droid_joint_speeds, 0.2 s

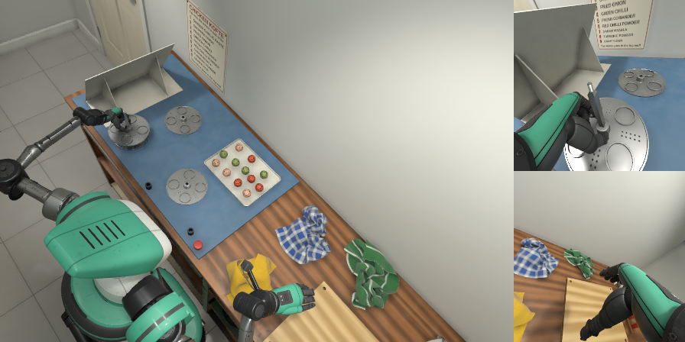R joints 107 98 -49 134 -101 98 -127, 378 -387 304, 21 -11 -97, 88 -41 24, 96, tips 15 -12 123, 21 106 124, 4 106 125, -13 107 122, -28 104 102. L joints 95 121 -89 107 95 -42 34, 388 592 84, 30 -33 -90, -75 -66 -1, 12, tips 14 -28 124, 15 -65 125, 7 -45 62, -10 -43 56, -22 -42 51. Torso joints 204. Base. Camera 67 -382 1354, 42 31 -85, 74 -66 13

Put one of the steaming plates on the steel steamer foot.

[0.00, -0.01, 0.00, 0.00, 0.00, 0.01, 0.00, 0.00, 0.000, 0.000, 0.000, 0.000, 0.000, 0.000, 0.000, 0.000, 0.000, 0.000, 0.000, 0.000, 0.000, 0.000, 0.000, -0.09, 0.02, 0.05, 0.09, -0.24, 0.05, 0.40, 1.00, 0.000, 0.000, 0.000, 0.000, 0.000, 0.000, 0.000, 0.000, 0.000, 0.000, 0.000, 0.000, 0.000, 0.000, 0.000, 0.000, 0.000, 0.000, 0.00]
